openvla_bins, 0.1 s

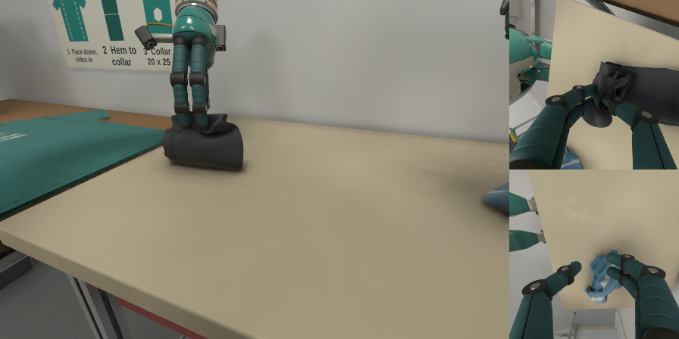R 197 -101 155, -1 90 43, 38 -40 84, 36, tips 0 -27 146, 12 26 146, -12 26 147. L -82 -71 341, 1 99 -12, 1 12 99, 4, tips 0 18 145, 12 -3 147, -12 -3 147. Base. Head 22 26. Camera 952, 0 -90 -43

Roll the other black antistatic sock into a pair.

128 128 128 128 128 128 73 128 128 128 128 128 128 128 128 128 128 127 137 116 123 125 0 128 128 128 128 128 128 128 128 128 128 128 128 128 128
